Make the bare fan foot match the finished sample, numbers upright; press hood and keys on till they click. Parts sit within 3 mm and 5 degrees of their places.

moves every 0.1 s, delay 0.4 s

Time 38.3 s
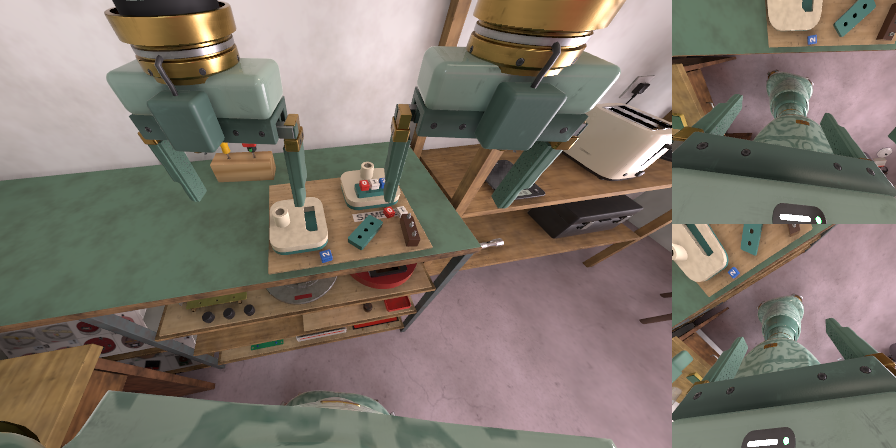C549 R529544295500600501599501490110e598506283 L473546299500600500600500491110e403509300

hold
B501496500
B503486500
R502500500 B505474500
B507461500
L504499499 B509452500
L502499499 B511445501
B511442500
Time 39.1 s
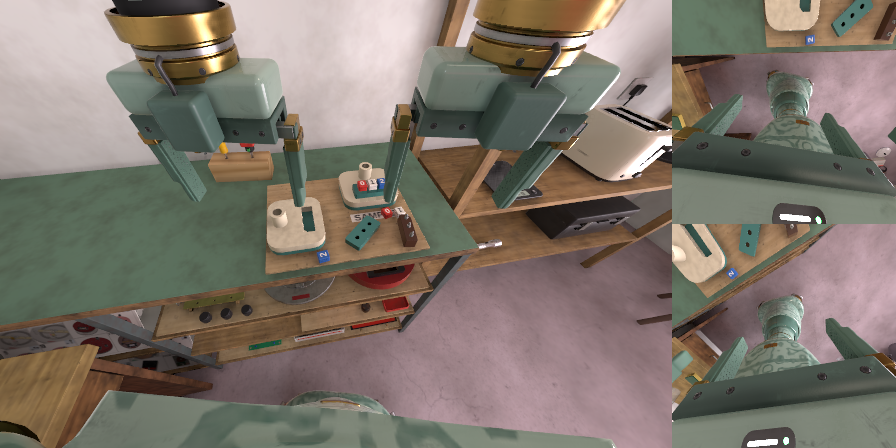C549 R529543295500600501599500490110e597506283 L473546299501600501600499491110e402509300

B511442500
B510446500
B509454500
B507464500
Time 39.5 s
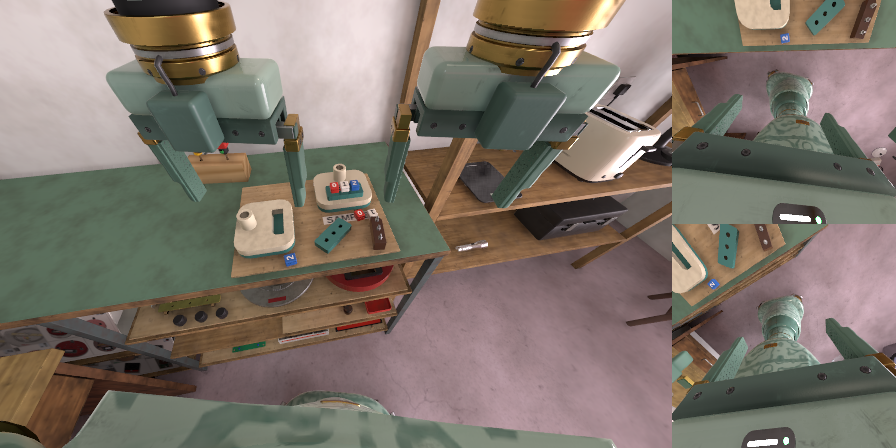C549 R529544295500600501599500490110e598506283 L473546299501600501600499491110e403509300

B505477500
B502489500
hold
hold
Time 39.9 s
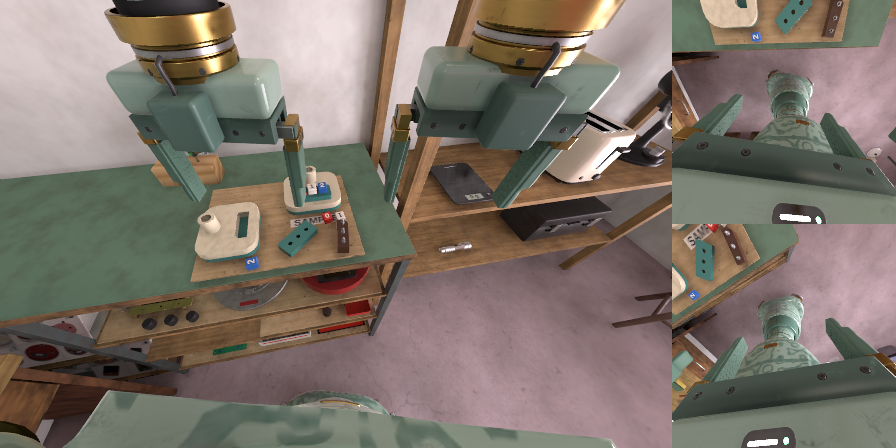C549 R528544295499600500599501490110e595506283 L473546299500600500600500491110e400509300

hold
hold
L504505506
L507512512500499500500
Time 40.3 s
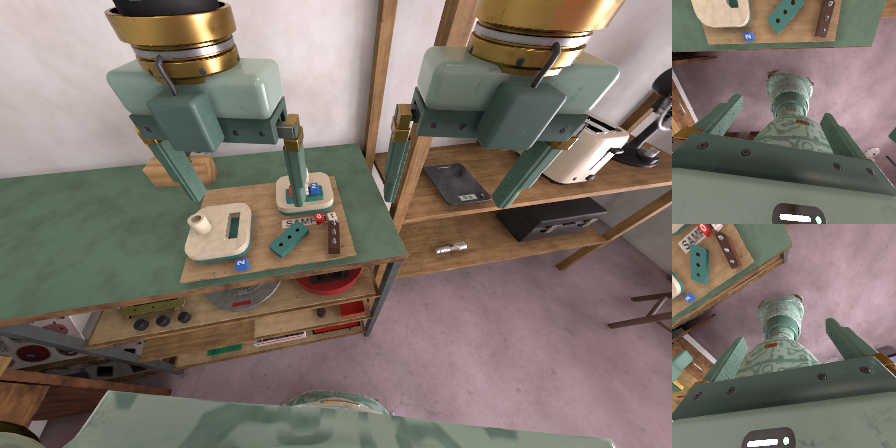C549 R529544295499600500599501490110e598506283 L473546299500600500600500491110e403509300

L511520519
L515525525500498500500
L518530530500498500500
L520534532501498500460
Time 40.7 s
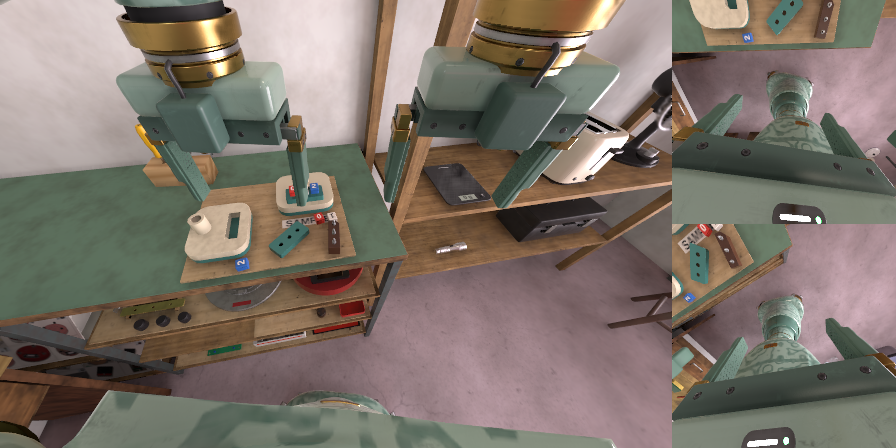C549 R529544295500600500599501490110e598506283 L474548301500600500600500491110e403509301

L520538532501498500460
L519539532501498500460
L519540531500498499476
L518540530500498499500
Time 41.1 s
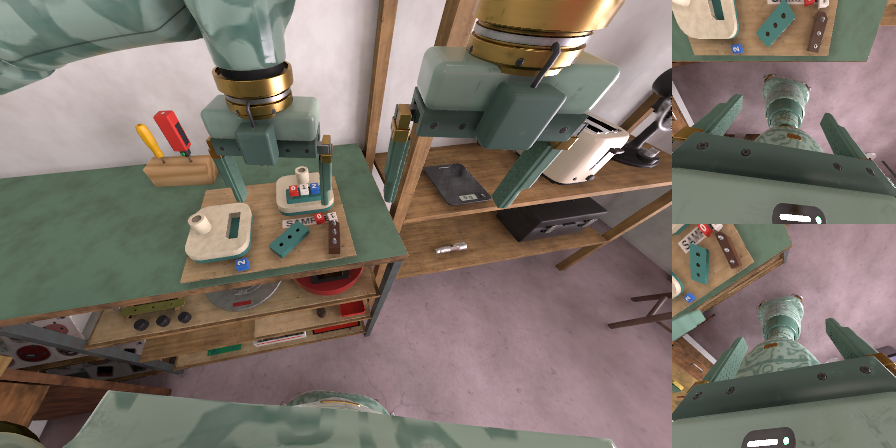C549 R529544295500600501599500490110e597506283 L481559312500600500600500494105e408514305

L517541528501498500500
L516543526501498500500
L514546523501498499500e518531506
L512546520e516532504
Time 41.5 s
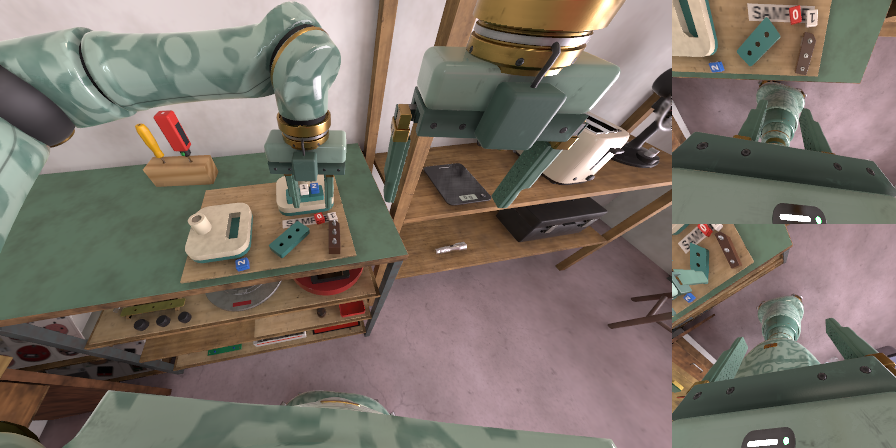C549 R529544295500600501599500490110e597506283 L489576325500600499600500497046e417523311

L508541514e512527502
L505533508501499500500e507521500
L503520503
L501510501
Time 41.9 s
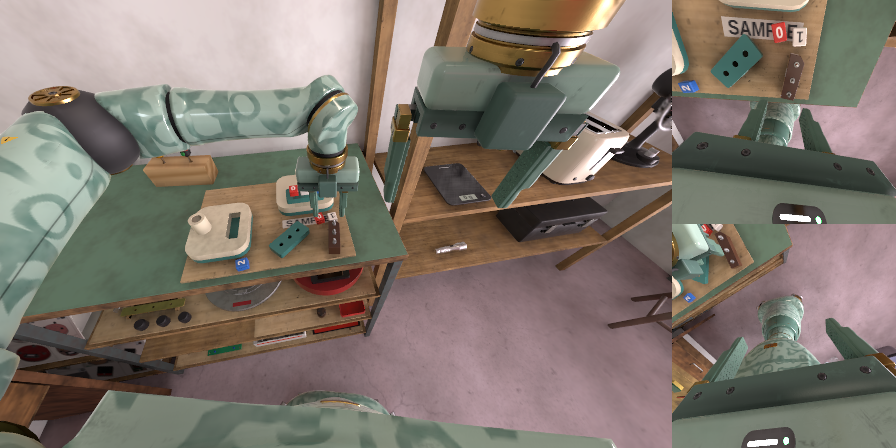C549 R529544295500600501599501490110e597506283 L496595336499600499600501500046e426534314

hold
hold
hold
hold
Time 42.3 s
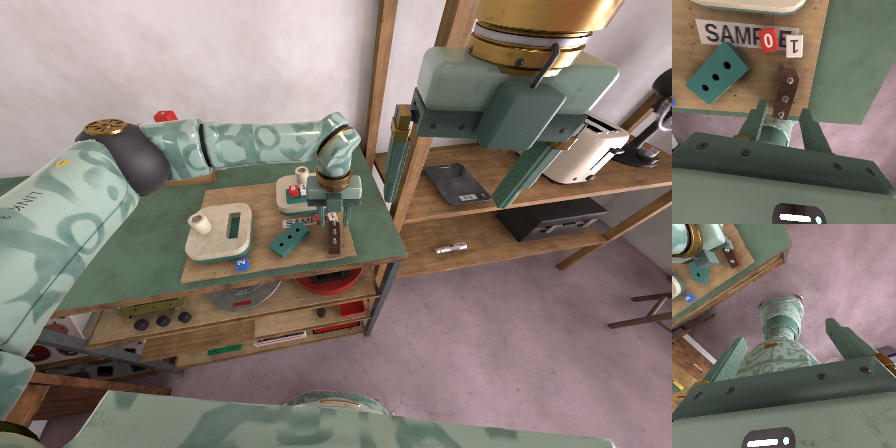C549 R529544295500600500599501490110e597506283 L498607339499600500600501501046e431543314

hold
hold
hold
L500499499
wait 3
L500504500
L501509501501501499500
L501515501
L500518500
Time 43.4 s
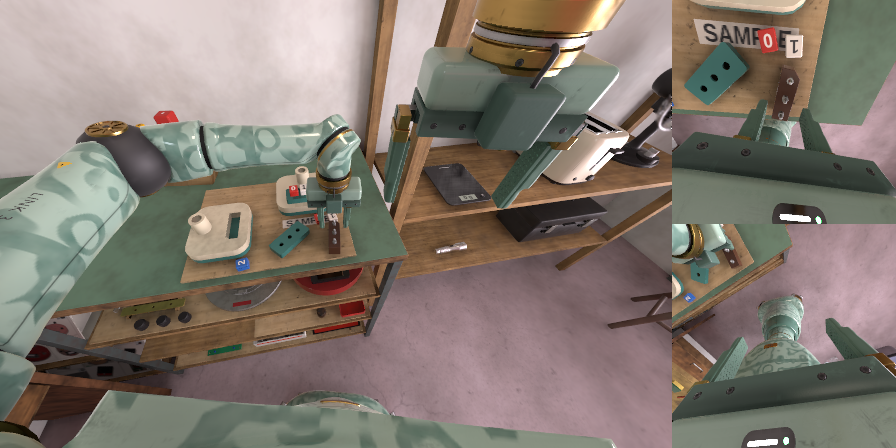C549 R529544295499600500599501490110e598506283 L498607339500600500600500501046e431544314

L500519499
L500516500
L500511500
L500505500500500500460
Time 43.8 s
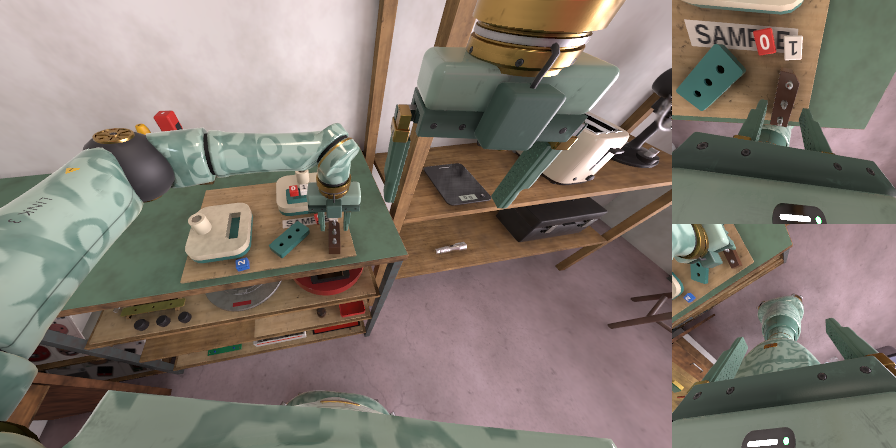C549 R529544295500600500599501490110e598506283 L498611340500600501600500500046e431546314

L500502499500500500460
L500501499500500500460
L500501499
hold
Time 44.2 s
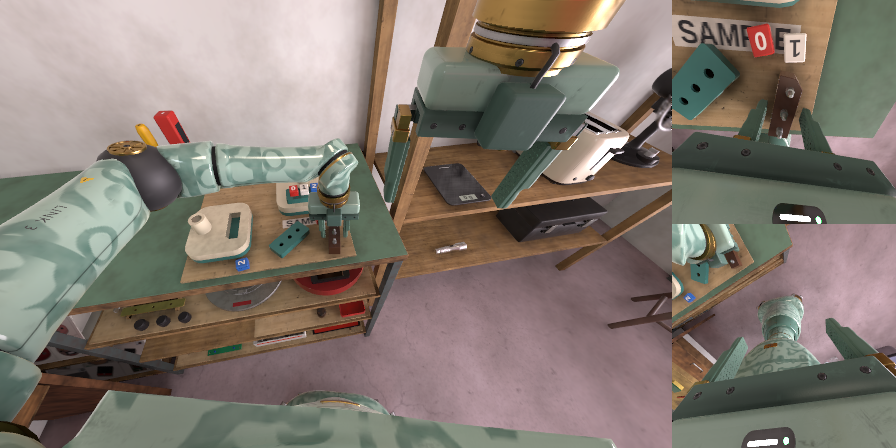C549 R529544295500600500599501490110e597506283 L498618340500600501600500500046e431550313

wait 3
L499495499500499500500
L497487500501496500500
L490477501501485499500
L481471501500473499500
L472474502500461499500
L467480503501453499500e468500493
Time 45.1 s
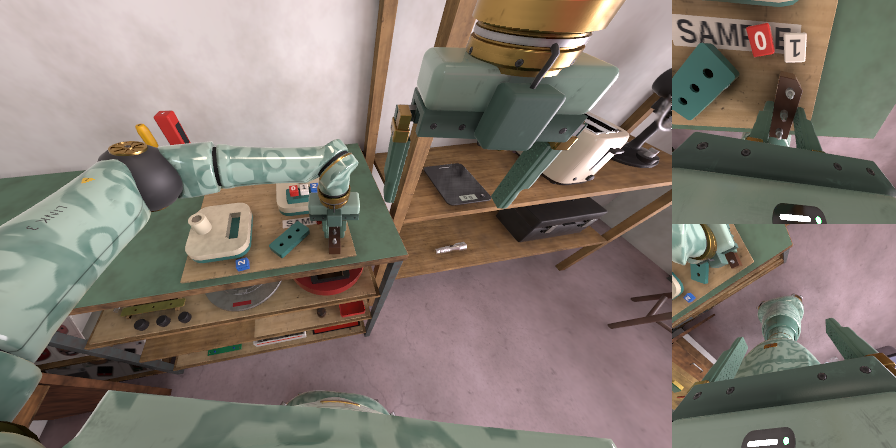C549 R529544295500600500599501490110e598506283 L498618339500600500600500500029e431550313

L465486504502450499500
L464490504502449499500
L465493503502449500500
L465496503502449500500
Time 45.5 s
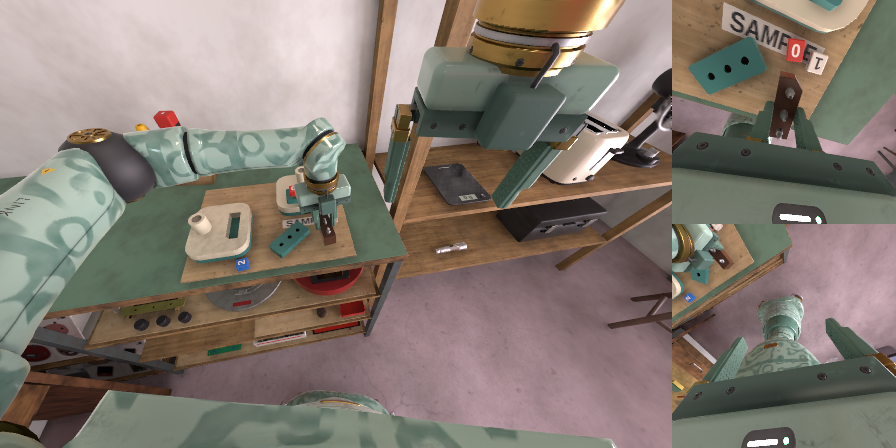C549 R529544295499600500599501490110e598506283 L490608341501600502593498536029e423545313

L464497504502450500500
L464498503502450501500e479508489
L464500503502449501500
L464501503502449502500
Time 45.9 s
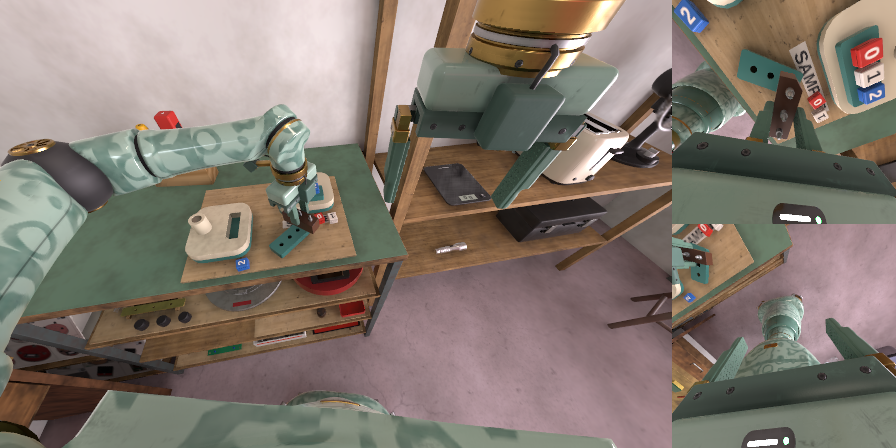C549 R529544295499600500599501490110e598506283 L475603343501600506543495590029e409547309

L464501503501450502500
L464502502501450502500
L464504501501450503500
L464505501500450503500
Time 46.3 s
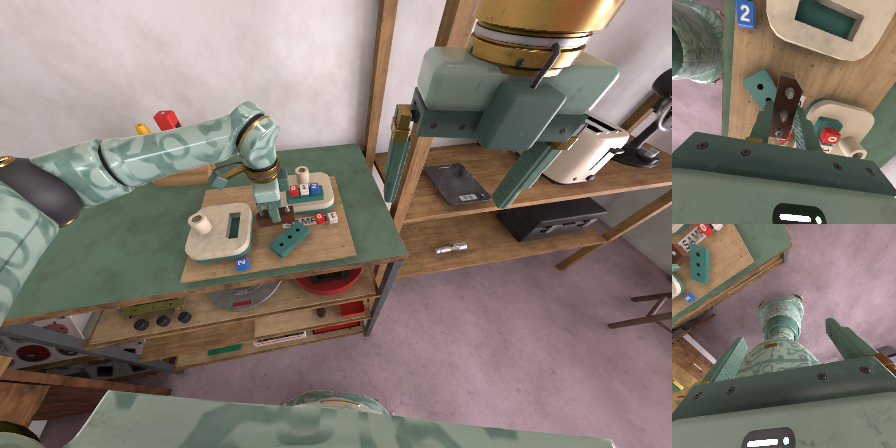C549 R529544295499600500599501490110e598506283 L460602344496600507470492595029e400550304

L468506501500455502500
L473506501500461502500
L480505501500471502500
L487504500500481501500
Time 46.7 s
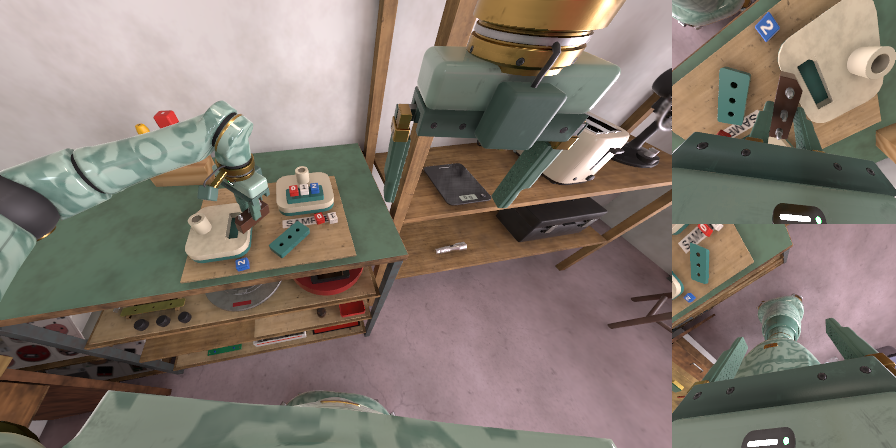C549 R529544295499600500599501490110e598506283 L444604346489599503413489549029e393552300

L494503500500490501500
L497502500500496501500
hold
hold
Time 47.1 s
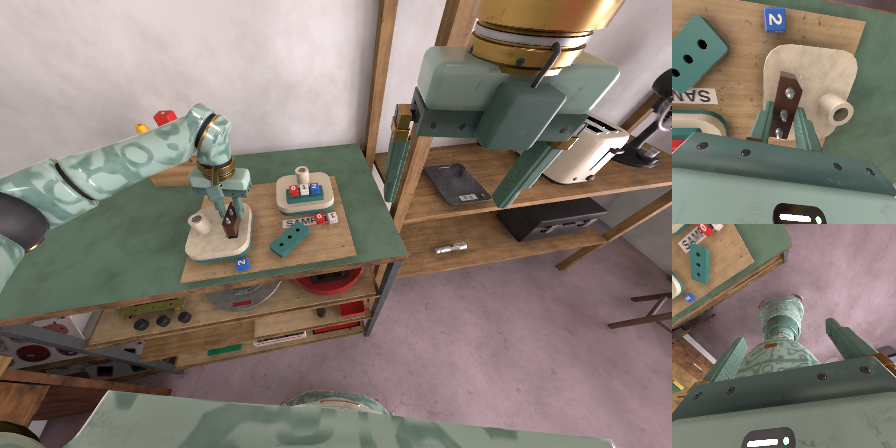C549 R529544295500600500599501490110e598506283 L433606347487599495401487494029e390554297

hold
hold
hold
L500500500
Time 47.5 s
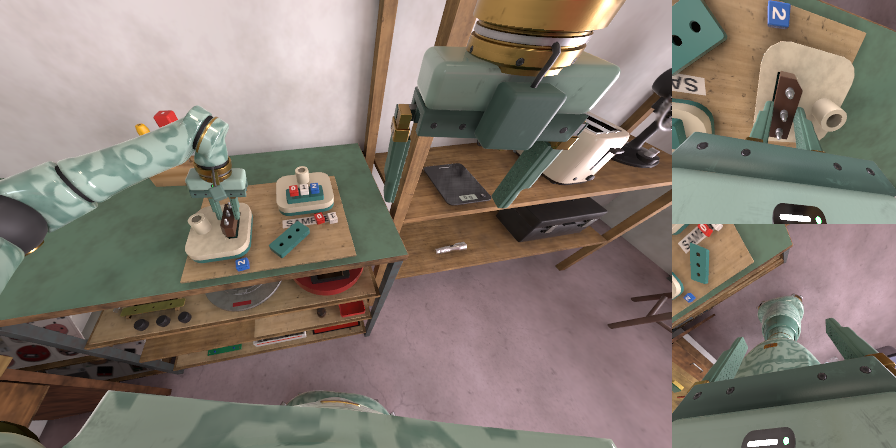C549 R529544295500600500599501490110e598506283 L431608347487599494402486485029e389555297

L500501501500500499500
L501503502
L500504501
L500503500
L500501501501500500500
L500501501502500501500e499497500
L501501500504500501500e496495498
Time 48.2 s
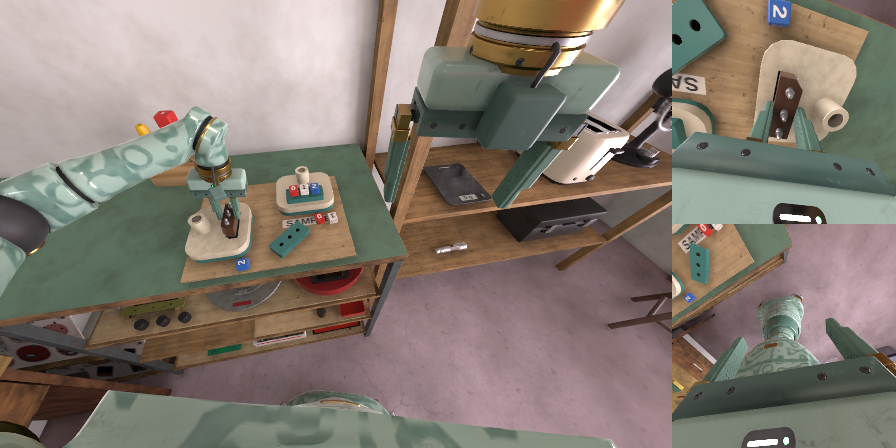C549 R529544295500600500599501490110e598506283 L431608348487599494402487485029e390555297

L501500499504500500500
L501500499502500498500
L501501499501500496500
L500502499501500494500
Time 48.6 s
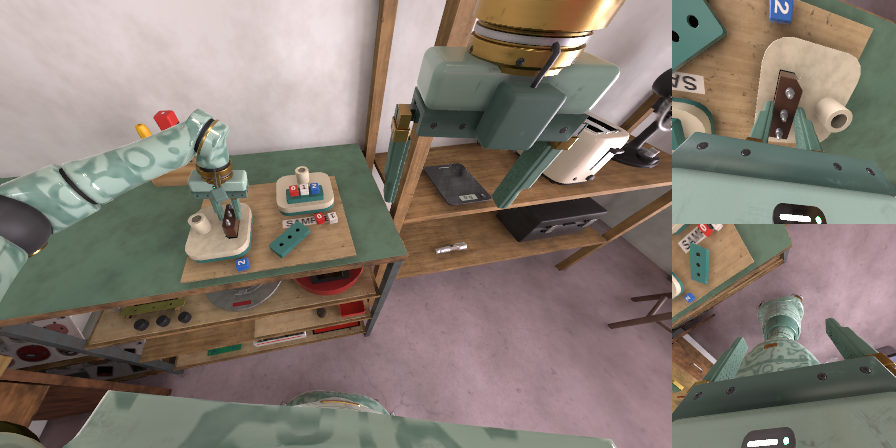C549 R529544295500600500599501490110e598506283 L431610348487599495402486484029e390555297

L500502499501500493500
L500503499501499493500
L500504499501499494500
L500504499501500496500
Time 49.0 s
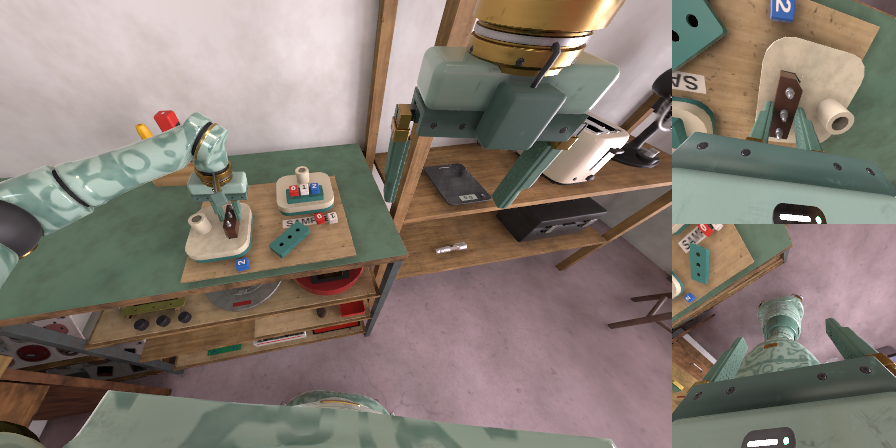C549 R529544295500600500599501490110e598506283 L431610348489599499402489484029e388555295

L500504499
L500505500
L500505500
L501505500
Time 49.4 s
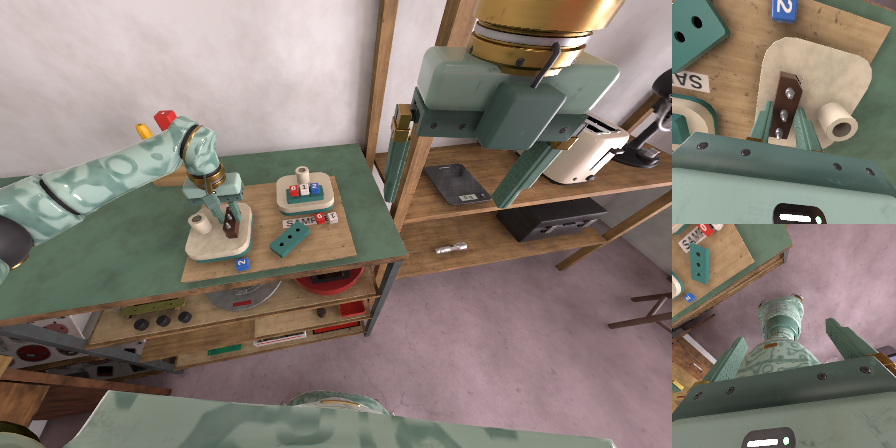C549 R529544295500600500599501490110e598506283 L431612348499600500401499484029e385558292

L501504499
hold
hold
L500499500500500499515
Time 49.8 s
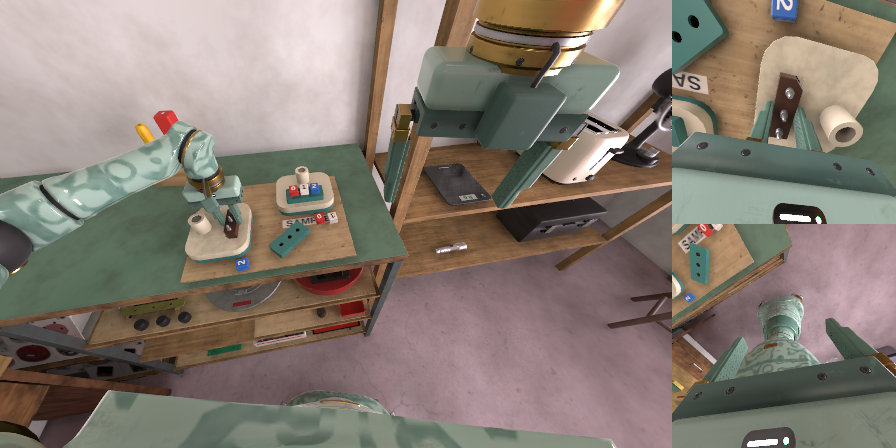C549 R529544295500600500599501490110e598506283 L430614348500600500401500484029e385559291

hold
hold
hold
hold
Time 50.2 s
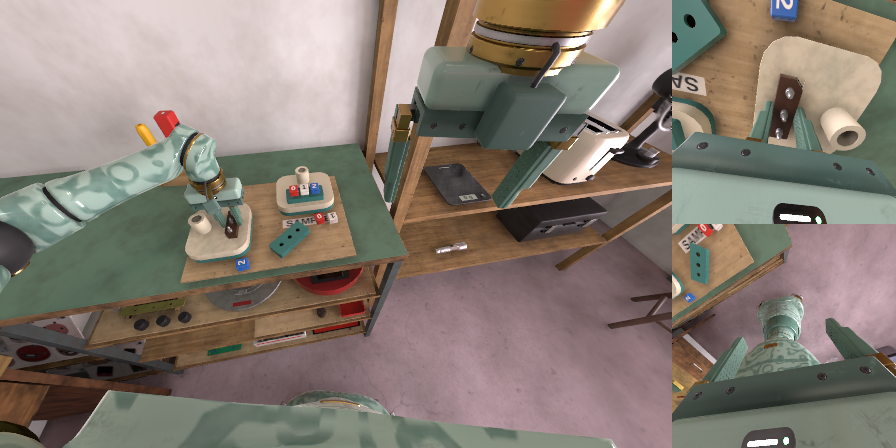C549 R529544295500600500599501490110e598506283 L430615348500600501401500484029e385559291

L501491499
L503482499500501501520
L510475498500506501500
L519474496500512500500
L532480494500520500500
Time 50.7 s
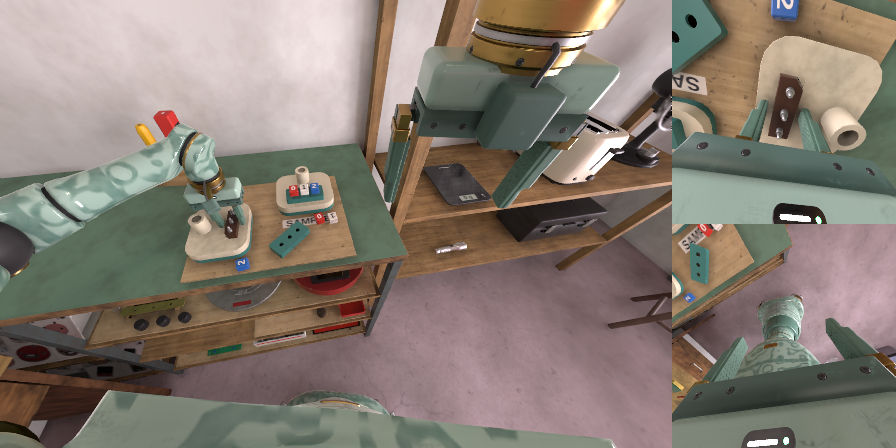C549 R529544295500600500599501490110e598506283 L430615348501600501401501484044e385559291

L541491492499526500500
L546503492499529500500
L545511492500529500500
L544518492500528500500
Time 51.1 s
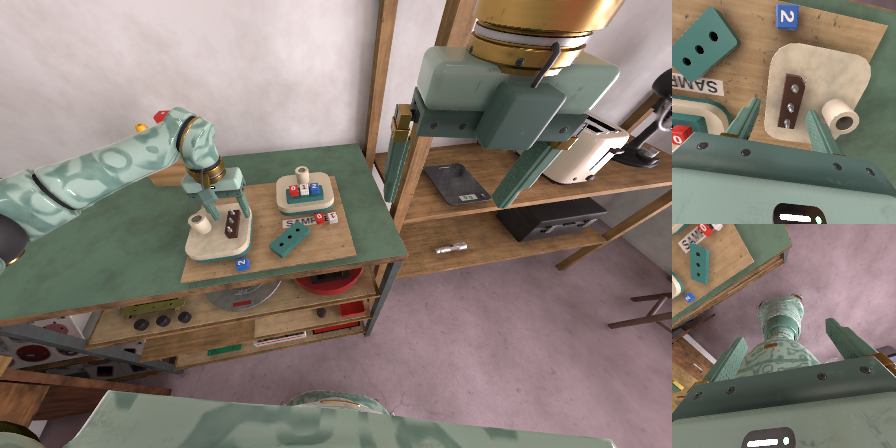C549 R529544295500600500599500490110e598506283 L433607347500600501400500490064e385555293

L540521492500526500500
L532522494500521500500
L522520496500514499500
L512514497500508499500
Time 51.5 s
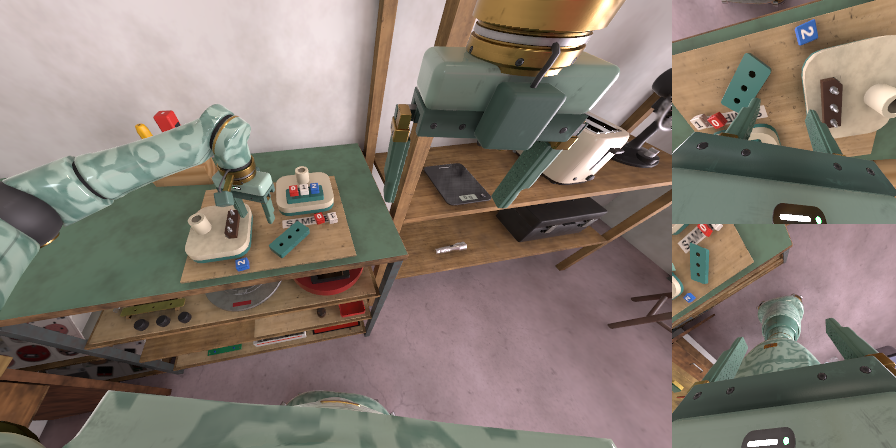C549 R529544295500600500599500490110e597506283 L453606343500600500406500533064e395554300

L504507499
L501502499
hold
hold
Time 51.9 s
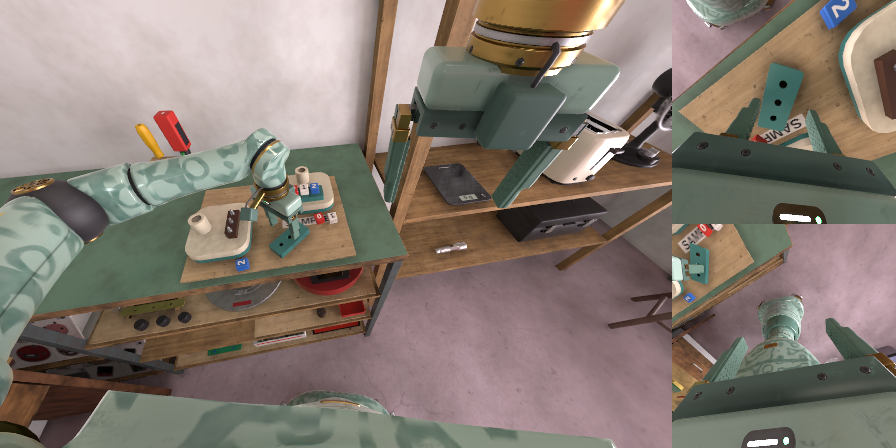C549 R529544295500600500599501490110e597506283 L467615341499600500420500561064e404558305

hold
hold
L501505499501500500500
L501510499
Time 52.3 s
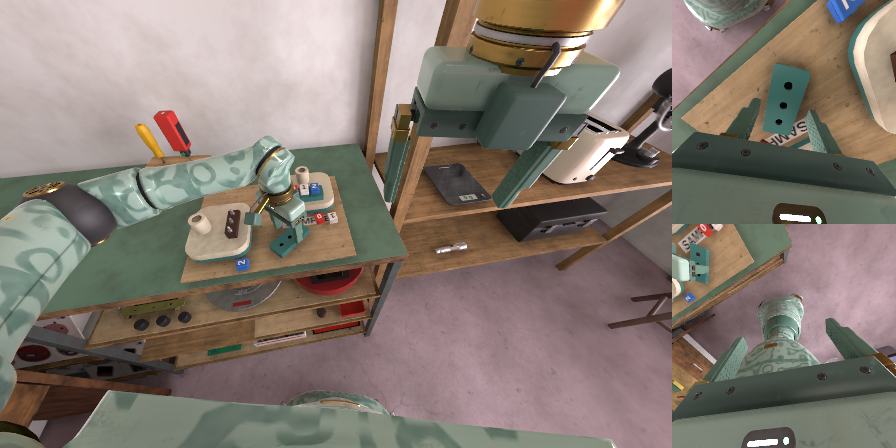C549 R529544295500600500599501490110e598506283 L468617340500600500422500563064e405559305

L501513499
L500511500
L500508499
L500504499500500500460
L500502499500500500460
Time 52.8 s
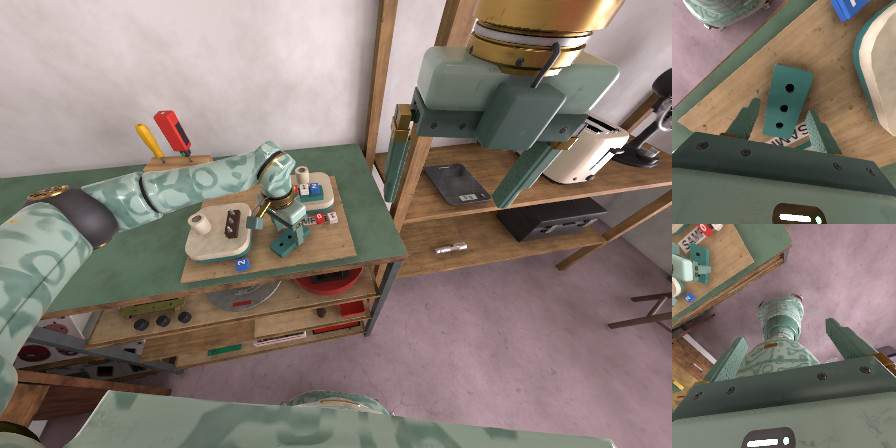C549 R529544295500600500599501490110e598506283 L468620340500600501422499563064e405561304

L500501500500500500460
L500501500500500500490
L500501500500500500490
L500501500500500500490
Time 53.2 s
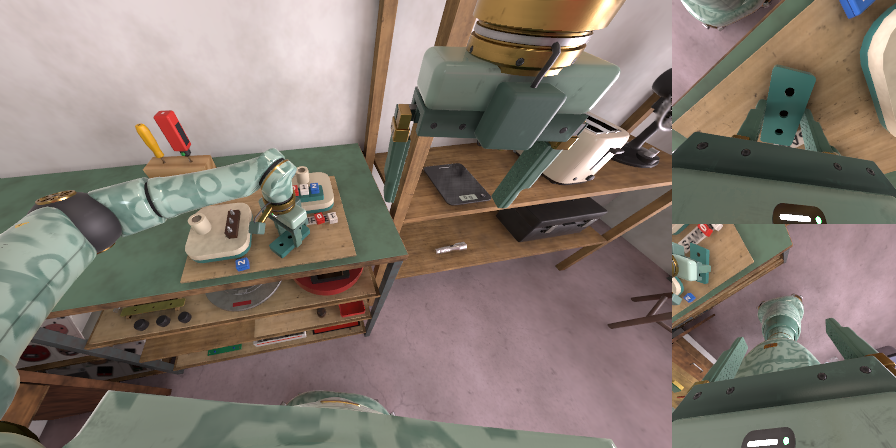C549 R529544295500600500599501490110e598506283 L468623340500600501422499563047e406563304

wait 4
L499495500
L498487500500499500500
L494476501500496500500
L488468501500493500500
L479463503500487500500
L472461505500483500500
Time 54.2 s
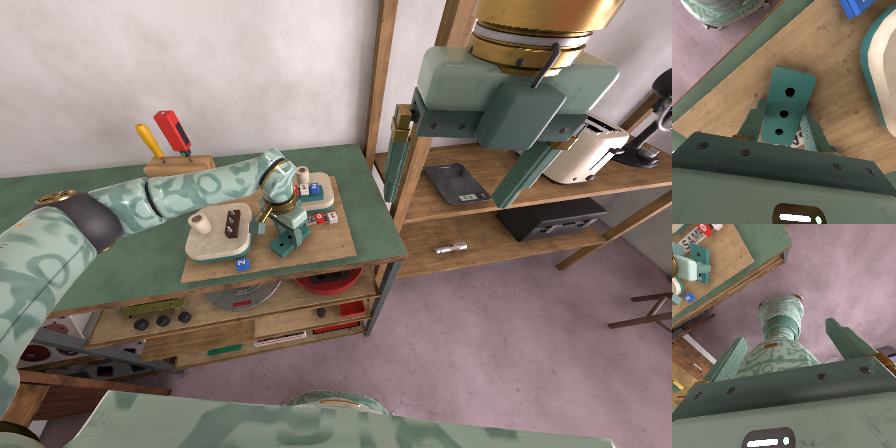C549 R529544295500600500599501490110e598506283 L468622340500600501422499563047e406562304

L467463506499480500500
L464466505499478500500
L462469506499476500500
L460473507500474500500
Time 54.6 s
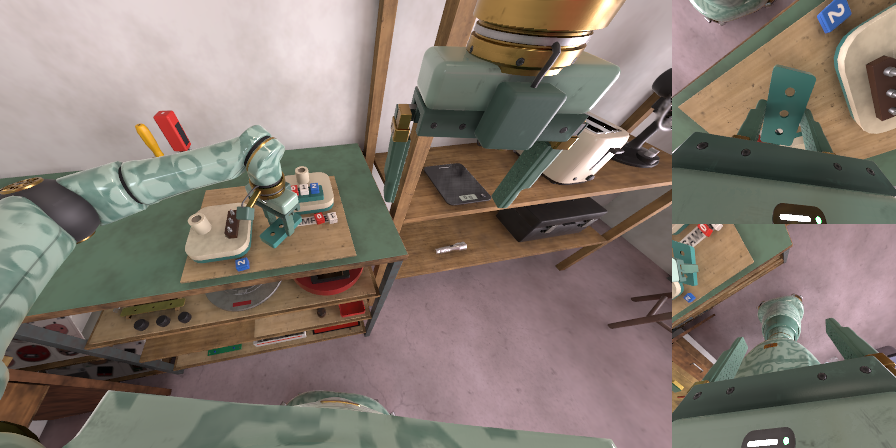C549 R529544295499600500599501490110e597506283 L463610341500600502416499554047e401556304

L458485507500473500500
L458499507499474500500
L469521505499481500500
L483538503500489501500
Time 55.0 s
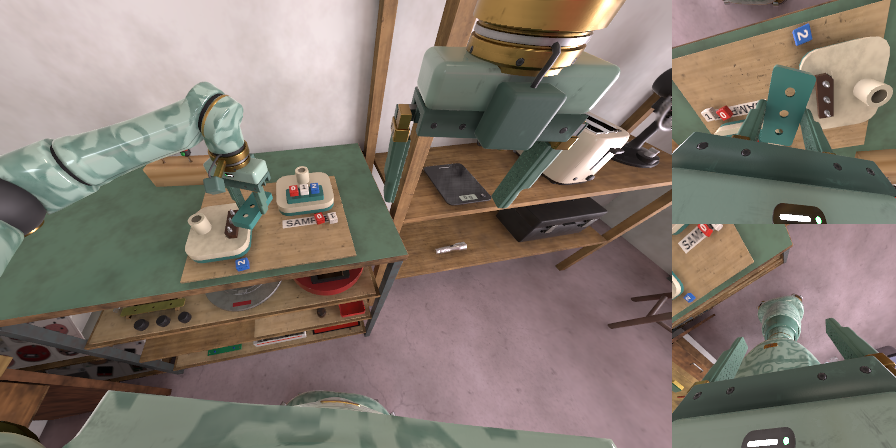C549 R529544295499600500599501490110e598506283 L448595344500600501403500524047e391548299

L493540501501495501500
L498532500
L499519499
L500509499
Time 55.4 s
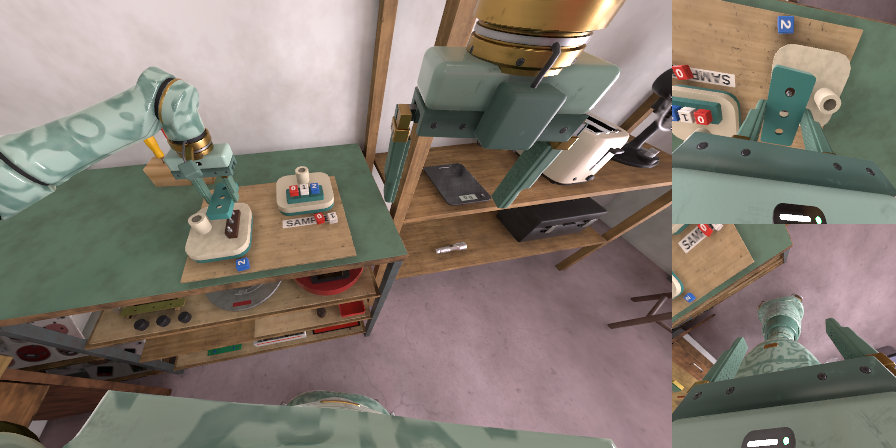C549 R529544295499600500599501490110e598506283 L432595347501600500401501488047e384548293

hold
hold
hold
hold
